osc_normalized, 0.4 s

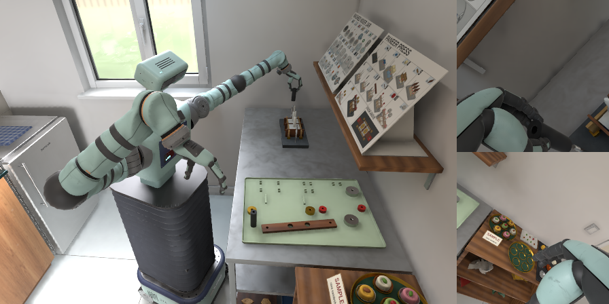R 456 -325 437, 0 0 -100, 100 0 0, 81, tips 13 -10 103, 18 89 104, 3 90 105. L 380 792 225, 1 0 -100, -93 -36 0, 16, tips 13 -25 104, 20 -54 105, 5 -54 104. Base. Camera 749 -751 874, -39 73 -57, 90 44 -4

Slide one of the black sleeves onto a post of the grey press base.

[-0.003, -0.001, 0.001, 0.000, 0.000, 0.000, -1.00, 0.000, 0.000, 0.000, 0.000, 0.000, 0.000, 0.000, 0.000, 0.000, -0.003, 0.003, -0.094, 0.000, 0.000, 0.000, 0.96, 0.000, 0.000, 0.000, 0.000, 0.000, 0.000, 0.000, 0.000, 0.000, 0.000, 0.000, 0.000]
